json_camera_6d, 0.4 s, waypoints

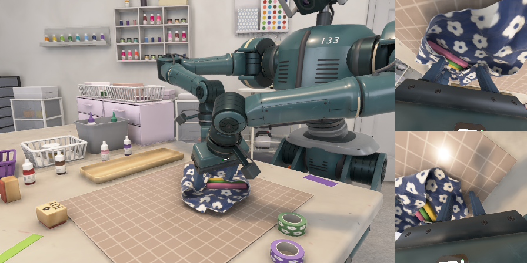R 36 98 749, 1 98 21, 8 -21 98, 36. L 38 115 625, -10 71 70, -93 19 -32, 72. Base. Camera 271, -1 -98 -21
{"right": {"position": [0.036, 0.098, 0.749], "rotation": [-0.997, -0.005, 0.078, 0.077, -0.206, 0.975], "gripper": 0.036}, "left": {"position": [0.038, 0.115, 0.625], "rotation": [0.363, 0.679, -0.637, -0.926, 0.191, -0.325], "gripper": 0.072}, "base": [0.000, 0.000, 0.000]}

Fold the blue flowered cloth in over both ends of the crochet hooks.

{"right": {"position": [0.035, 0.104, 0.743], "rotation": [-0.997, -0.005, 0.078, 0.078, -0.205, 0.976], "gripper": 0.021}, "left": {"position": [0.038, 0.115, 0.625], "rotation": [0.360, 0.693, -0.625, -0.927, 0.190, -0.322], "gripper": 0.072}, "base": [0.000, 0.000, 0.000]}
